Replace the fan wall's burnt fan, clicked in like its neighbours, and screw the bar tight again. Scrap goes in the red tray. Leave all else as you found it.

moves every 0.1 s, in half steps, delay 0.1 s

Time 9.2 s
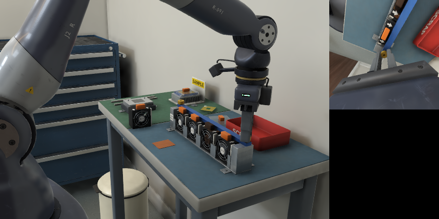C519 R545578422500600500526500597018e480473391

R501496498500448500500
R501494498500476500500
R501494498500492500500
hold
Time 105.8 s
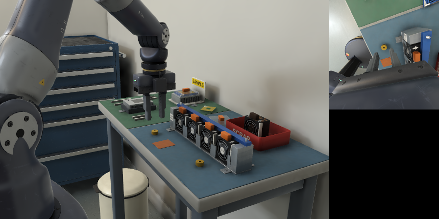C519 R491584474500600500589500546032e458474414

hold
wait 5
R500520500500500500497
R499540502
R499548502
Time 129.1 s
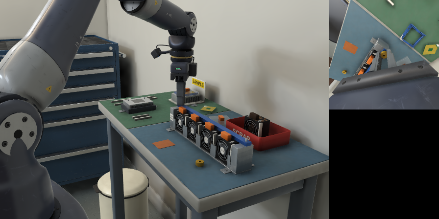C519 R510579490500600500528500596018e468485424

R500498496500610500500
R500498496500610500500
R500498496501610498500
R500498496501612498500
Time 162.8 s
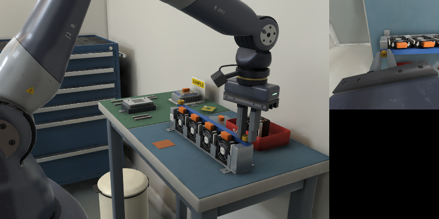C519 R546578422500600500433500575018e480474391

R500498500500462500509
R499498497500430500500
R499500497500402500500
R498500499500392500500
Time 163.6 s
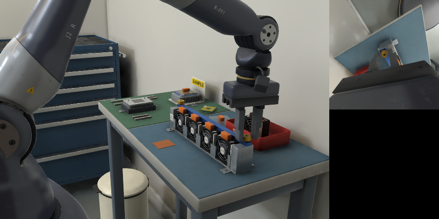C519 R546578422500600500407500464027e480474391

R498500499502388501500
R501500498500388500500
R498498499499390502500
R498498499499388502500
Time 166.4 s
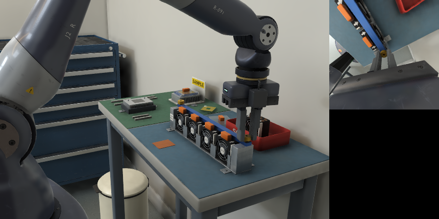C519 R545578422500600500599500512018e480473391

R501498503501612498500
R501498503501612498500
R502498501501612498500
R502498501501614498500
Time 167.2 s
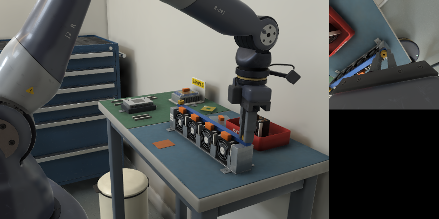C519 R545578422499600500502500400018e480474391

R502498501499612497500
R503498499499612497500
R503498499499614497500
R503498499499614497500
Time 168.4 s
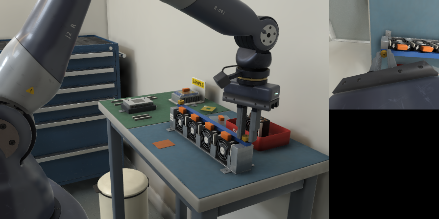C519 R546578422500600500428500570018e480474391

R500498500500508500500
hold
hold
R500498500500482500510
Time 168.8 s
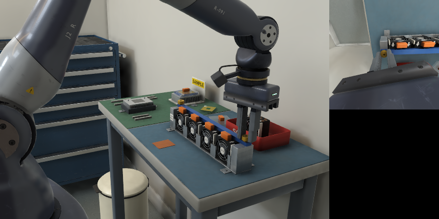C519 R546578422500600500433500575018e480474391

R499498497500462500509
R499500497500430500500
R498500499500404500500
R498500499500392500500
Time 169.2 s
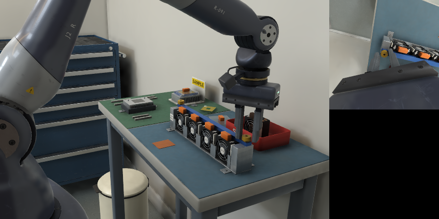C519 R546578422500600500410500544027e480474391

R498498499500388500500
R499498497499388502500
R498498499499388502500
R500500500502388501500
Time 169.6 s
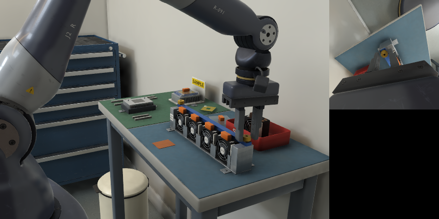C519 R546578422500600500407500463027e480474391

R498500499502388501500
R499498497500390500500
R499498497500388500500
R498498499499388502500
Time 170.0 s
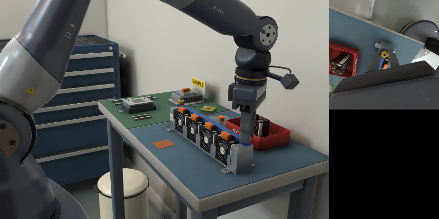C519 R546578422500600500464500407027e480473391

R498500499499388502500
R500500500500388500500
R501498498500388500500
R499498497500388500500
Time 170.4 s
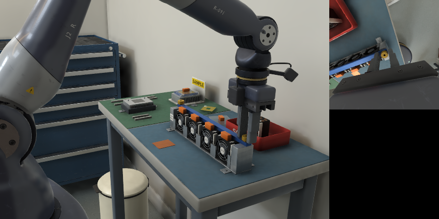C519 R546578422500600500546500411027e480474391

R498498499499388502500
R498500499499390502500
R500500500500388500500
R501498498500388500500
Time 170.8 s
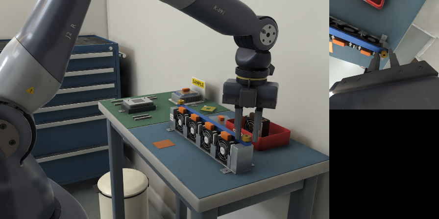C519 R546578422500600500599500485027e480474391

R499498497500390500500
R498500499499390502500
R498498499499388502500
R500498500502388501500
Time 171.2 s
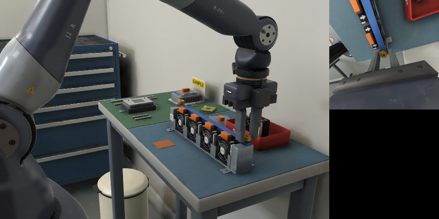C519 R546578422500600499584500554027e480474391

R501498498502392501500
R499500497500418500500
R498500499500452500481
R498498499500492500500
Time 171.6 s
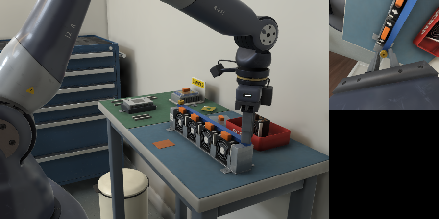C519 R546578422500600500528500596027e480474391

R498498499500526500500
R500498500501562498500
R500498500501586498500
R500498500501596498500
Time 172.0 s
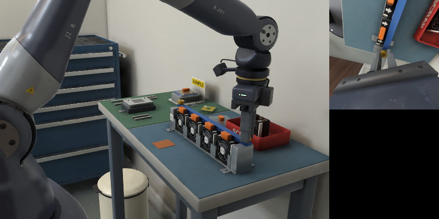C519 R545578422500600500563500577018e480474391

R500498500500598500500
R500498500501598498500
R500498500501598498500
R500498500501598498500
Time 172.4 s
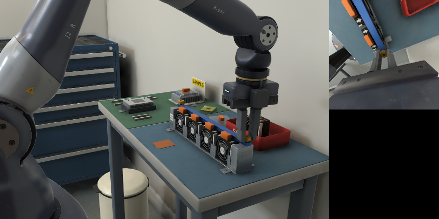C519 R545578422500600500599500515018e480474391

R500498500501598498500
R500498500501598498500
R502498501501598498500
R502498501499598497500
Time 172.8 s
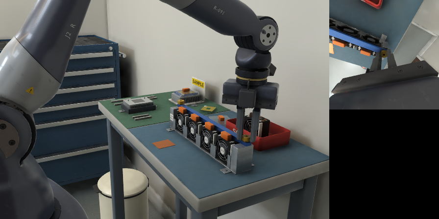C519 R545578422500600500588500453018e480474391

R502498501499598497500
R502498501501598498500
R502498501501598498500
R502498501499598497500
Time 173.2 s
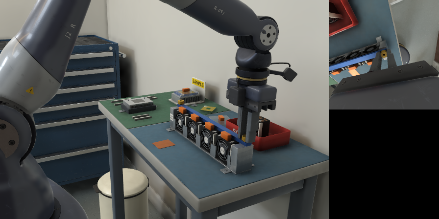C519 R545578422499600500534500406018e480474391

R502498501499594497500
R502498501499574497500
R502498501501548498500
R502498501501524498500
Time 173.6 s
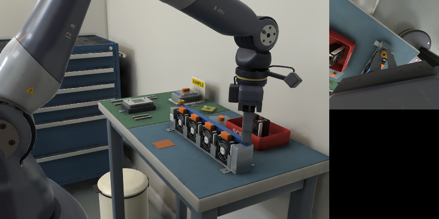C519 R545578422499600500474500403018e480474391

hold
hold
R502498501499524497500
R502498501499546497500
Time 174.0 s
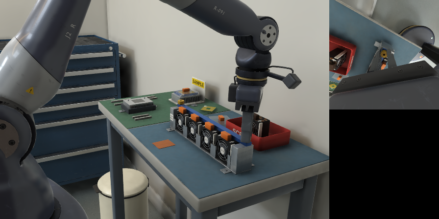C519 R545578422499600500465500406018e480474391

R502498501501554498500
R503498499501554498500
R503498499501556498500
R503498499501556498500
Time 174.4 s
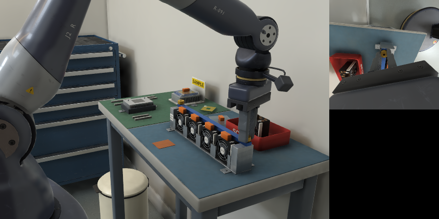C519 R545578422499600500431500427018e480474391

R501498498501556498500
R501498498501554498500
R500500500500486500500
hold
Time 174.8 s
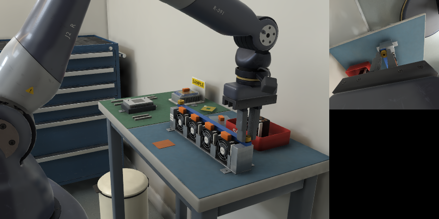C519 R545578422500600501410500455018e480473391

hold
hold
hold
R500500500500514500500
R500500500500532500500
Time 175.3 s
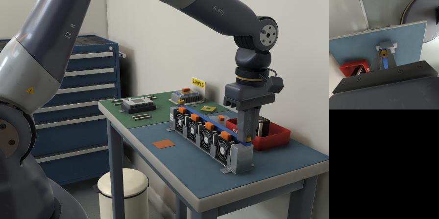C519 R545578422500600500418500443018e480474391

R500500500500536500500
R500500500500530500500
R500500500500518500500
hold
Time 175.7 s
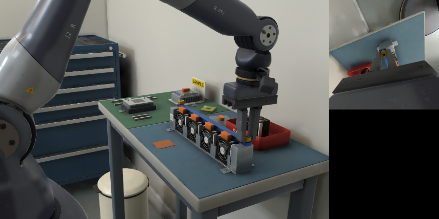C519 R545578422499600500407500463018e480474391

hold
R499498497500502500512
R499496497
hold
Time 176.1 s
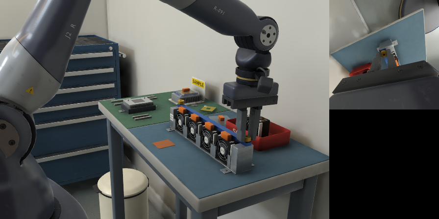C519 R545578422499600500406500465018e480474391

hold
R500498500
hold
hold
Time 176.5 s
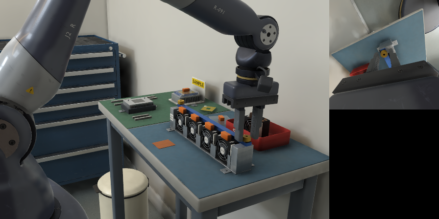C519 R546577422499600500406499466030e480474391

hold
R497478501
R493458508501498498500
R479460533501494498500
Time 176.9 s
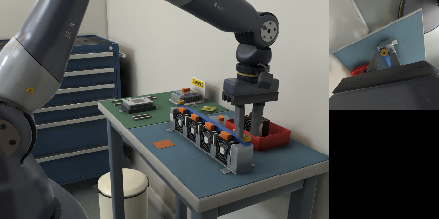C519 R545574423500600500406500466030e480473391

R465474562500492500500
R456486581497490501500
R452496586500488500500
R452500586500488500500
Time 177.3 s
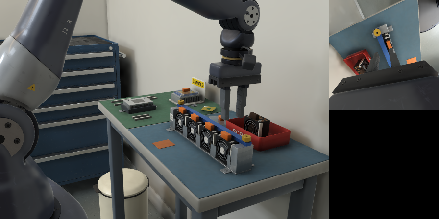C519 R538570437500600499409500459030e475471394

R452500586500488500500
R452500586502488501500
R453500587502488501500
R451500588500488500500
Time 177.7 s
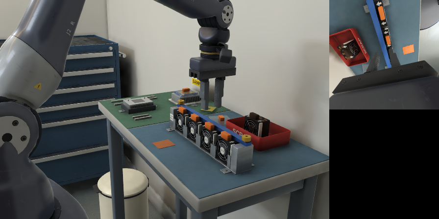C519 R527570456500600500413500451030e472473403

R451500588500488500500
R452500586502488501500
R454500585502488501500
R456504581502488501500
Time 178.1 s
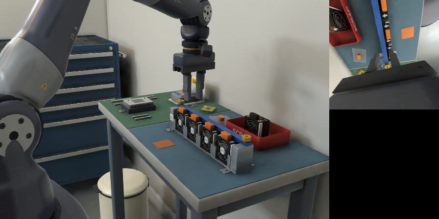C519 R517570476500600499418500443030e469477413

R459512574500490500500
R473526547500492500500
R488538519
R499532502
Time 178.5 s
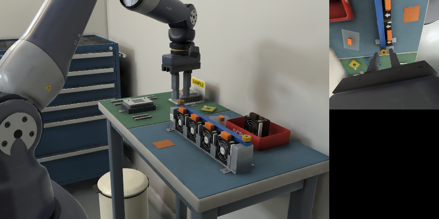C519 R510576490500600499422499438030e468484423

R501520498
hold
R500502496
hold
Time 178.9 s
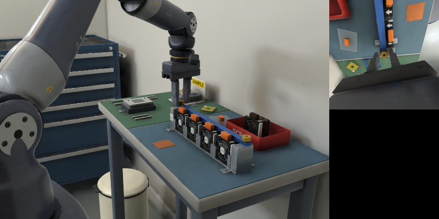C519 R510579490500600499422499438030e468485424

R499498497502500501478
hold
hold
hold
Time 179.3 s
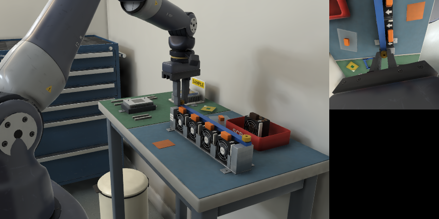C519 R510579490500600500422500438018e468485424

hold
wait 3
R499498497500522500500
R499498497501542498500
R499498497501552498500
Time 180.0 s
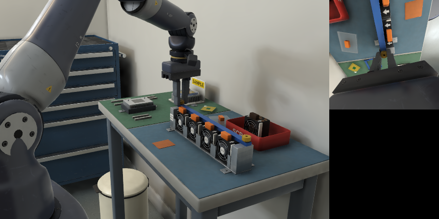C519 R510579490500600500416500446018e468485424

R500498496500552500500
R500498496500546500500
R499498497500540500500
R499498497500526500500
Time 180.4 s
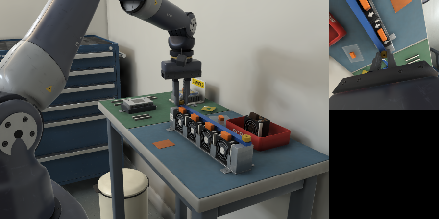C519 R510579490500600500403500478018e468485424

hold
hold
R499496497500502500512
R499494497
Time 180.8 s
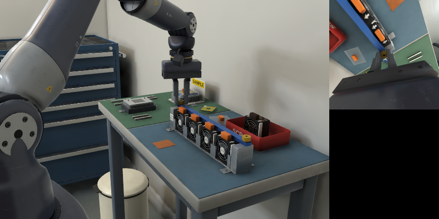C519 R510579490500600500401500485024e468485424

hold
hold
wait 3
R500476496
R498452493500496500500
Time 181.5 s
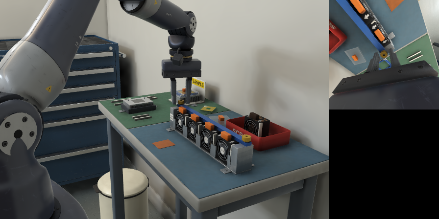C519 R510578490500600500401500485030e468484423

R490430481500484500500
R481420467500468500520
R470420450500450500500
R464428439499440502500
